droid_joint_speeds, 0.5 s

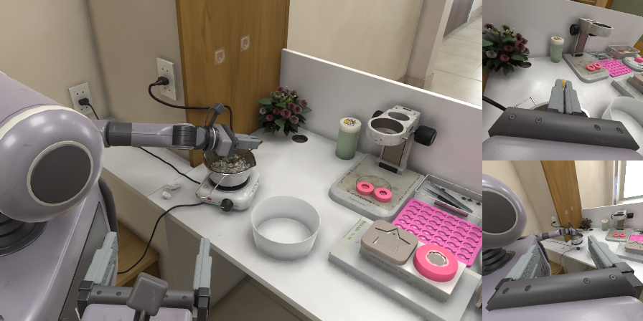R joints 58 44 -10 136 -65 58 8, 271 -85 448, 5 100 -7, 99 -6 -9, 94. L joints 127 117 -134 117 -161 31 56, 436 571 161, 90 30 -32, 31 -95 -2, 6. Torso joints 293. Camera 348 -407 802, 4 81 -58, 100 -5 0

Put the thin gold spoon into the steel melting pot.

[0.00, 0.00, 0.00, 0.00, 0.00, 0.00, 0.00, 0.00, -0.03, 0.10, 0.00, 0.06, -0.05, -0.02, -0.02, 0.96, 0.000]
